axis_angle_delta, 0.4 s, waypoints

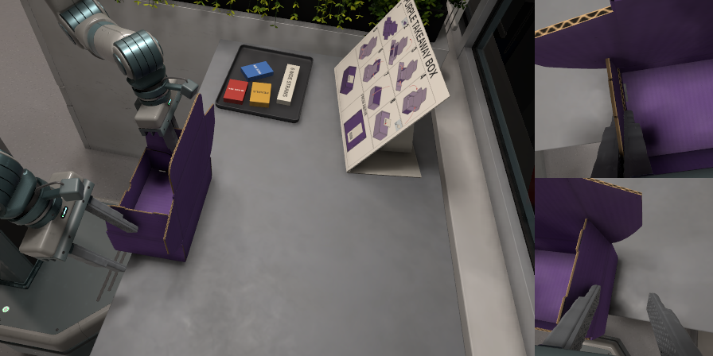R 454 -218 911, 44 18 -88, 3 -98 -18, 62. L 474 50 872, 19 0 -98, 0 -100 0, 2. Base. Camera 721 -516 1565, -4 61 -79, 99 16 7

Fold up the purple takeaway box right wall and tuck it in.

right position: 1.3 -0.1 0.3; rotation: -0.57 0.82 -0.08 13.7; gripper: 6.2
left position: -0.2 0.1 -0.6; rotation: 0.12 0.77 -0.63 1.0; gripper: 0.0
base: 0.0 0.0 0.0
